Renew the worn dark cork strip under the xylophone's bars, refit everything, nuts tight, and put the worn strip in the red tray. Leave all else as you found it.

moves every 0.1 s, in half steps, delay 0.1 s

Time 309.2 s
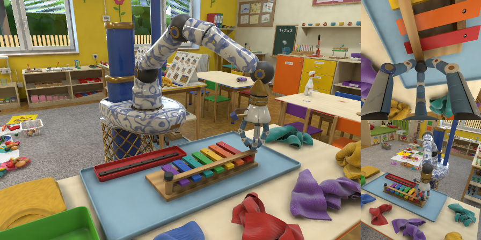C520 R562595451500600501515500599023t500480646i517510646m483509646e498501489

R502484501
R502478501
R502474501
R502482501
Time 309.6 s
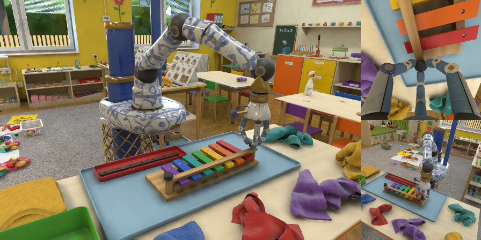C520 R562591451500600500515500599023t500480646i517510646m483509647e498499490

hold
hold
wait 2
R500506500
R498512499
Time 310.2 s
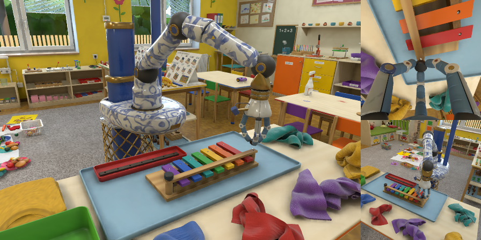C520 R562590452500600500515500599023t500480646i517510646m483509647e497499490

R498514499
R498514499
R500512500i493496497
R500512500
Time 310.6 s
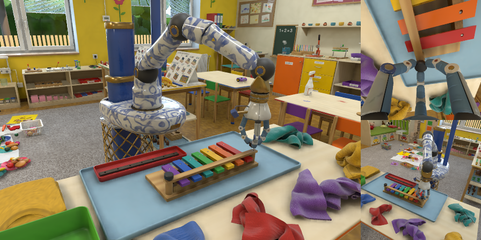C520 R562593451500600500515500599023t500480646i517510646m483509647e498500489

R500514500
R500514500
R500514500
R500502500
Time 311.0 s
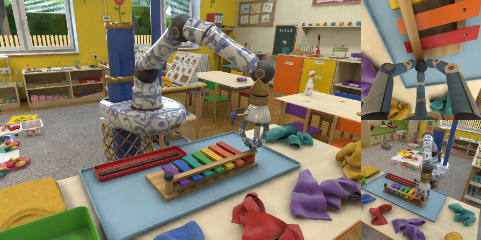C520 R562595451500600500515500599023t500481646i517510646m483509647e498501489

hold
hold
hold
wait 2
R500502500500544500500
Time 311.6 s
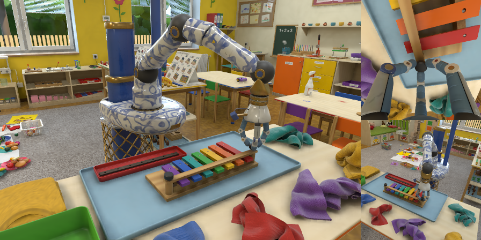C520 R562595451500600500515500599023t500481646i517510646m483509647e498501489

R498502499500590500500
R498502499500610500500
R499502497500612500500
R498502499499612502500
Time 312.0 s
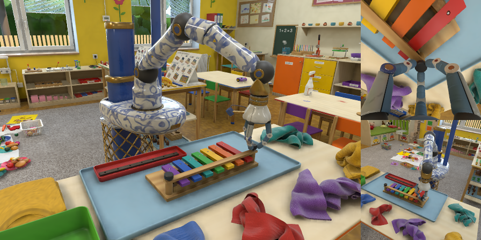C520 R562595451500600501578499563023t500481646i517510646m484510647e501499493

R498502499499610502500
R498502499500610500500
R498502499500612500500
R498502499499612502500
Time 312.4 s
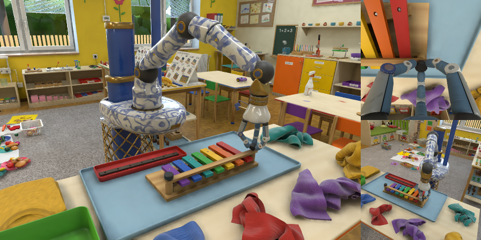C520 R562595451500600501599500487023t500481646i518510646m484510647e505499497

R498502499499612502500
R498502499498610499500m505494497
R498502499498612499500
R498502499500612500500
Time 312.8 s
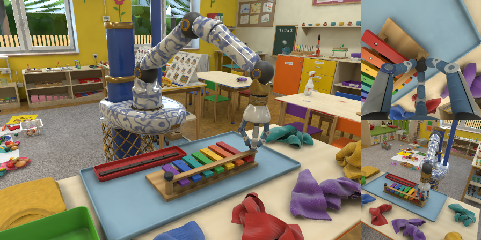C520 R562595451500600500557500418023t500481646i518509646m484510647e509498502

R498502499500612500500
R497502501499610502500
R499502502499612502500i491498496m504496497
R500502500498610499500
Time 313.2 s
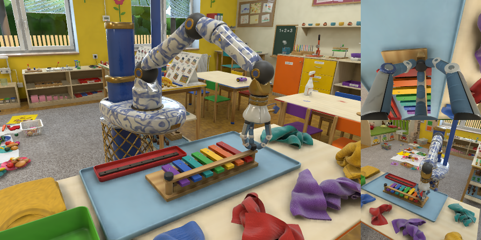C520 R562595451500600501479500402023t500480646i518509646m484509646e513499506

R497502501498610499500
R497502501500610500500
R500502500500612500500
R500502500500610500500
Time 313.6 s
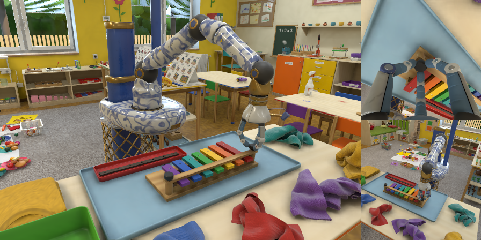C520 R562595451500600501414500449023t500480646i517510646m483509646e516501510

R499502502499610502500
R499502502499610502500
R500502500500604500500
R500502500500566500500
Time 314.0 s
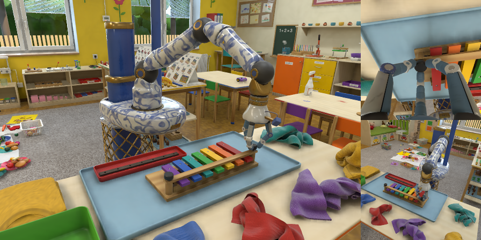C520 R562595451500600501404500527023t500480646i517510646m483509646e520503514

Ri494497498
hold
hold
R498502499500498500500t500503499i497498499m503498499
R498502499500492500500t500501500i500500499m500500501
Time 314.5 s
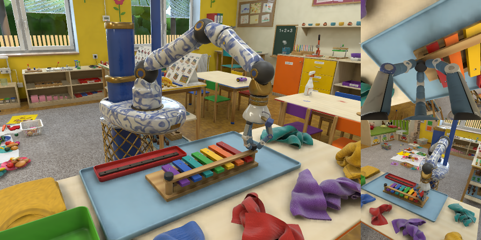C520 R562595451500600501407500536023t500480646i517510646m483509646e521504514

R500502500500474500500t500499500i501501500m499501500
R499502502500452500500t500498500i502501500m499501500
R499502502500424500500t500498500i502501500m498501499
R500502500500400500500t500498500i502501500m498502500
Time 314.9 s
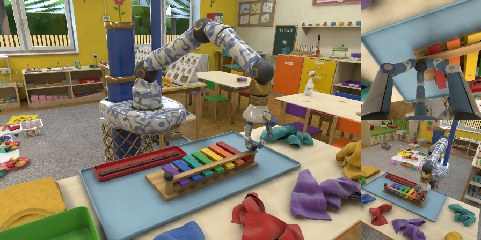C520 R562595452500600500401500511027t500478647i518511646m481510647e519502513

R500502500500388500500m498501500
R500502500500386500500t500498500i502500500m498502500
R500502500500388500500i502500500
R500504500502386501500
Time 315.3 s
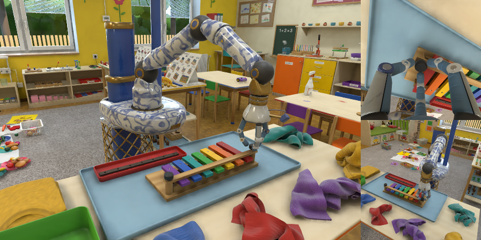C520 R562595452500600500424500435032t500476647i520512646m479511646e515500509

R500502500502386501500
R500502500501386498500
R500502500501386498500
R498504499500388500500
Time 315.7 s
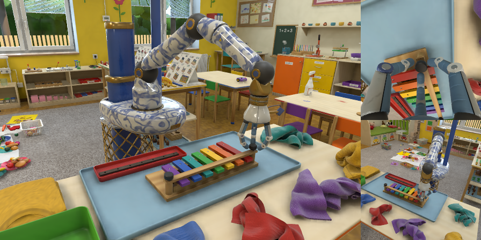C520 R562595452500600500498500400033t500475647i521512646m478512646e511499504

R498504499500388500500
R498502499502386501500
R500502500502386501500
R500502500500388500500
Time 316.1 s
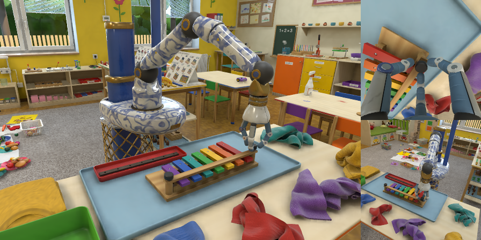C520 R562595451500600500573500431033t500475647i521512646m478512646e507499499

R500502500500388500500
R498502499500388500500
R500504500500386500500
R500504500500386500500
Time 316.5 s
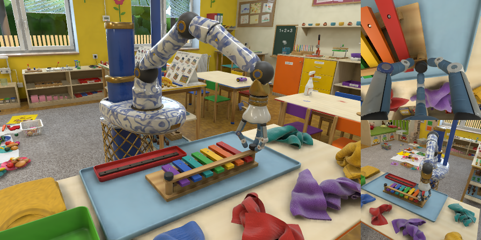C520 R562595451500600500600500508033t500475647i521512646m478512646e503499495

R500504500502388501500e485502486
R498502499502388501500
R500502500500386500500
R500502500501386498500
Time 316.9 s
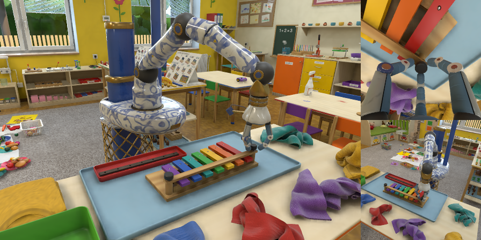C520 R562595451500600500560500580033t500475647i521512646m478512646e500500491

R500502500500388500500
R500504500500386500500
R500504500500388500500
R501502498500394500500
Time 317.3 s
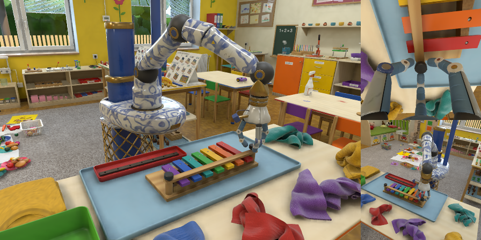C520 R562596451500600500481500598033t500475647i521512646m478512646e496502486

R500502500500432500500
hold
hold
hold
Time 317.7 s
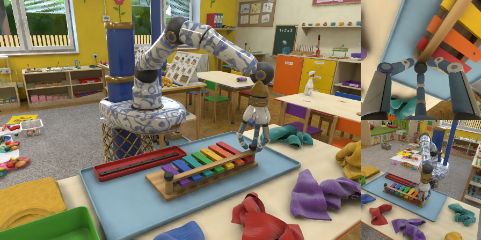C520 R562596451500600500444500583033t500475647i521512646m478512646e495503485

Rt500505500i497498500m504498500
hold
Rt500505500i496498500m504498500
Rt500504500i496498500m504498500
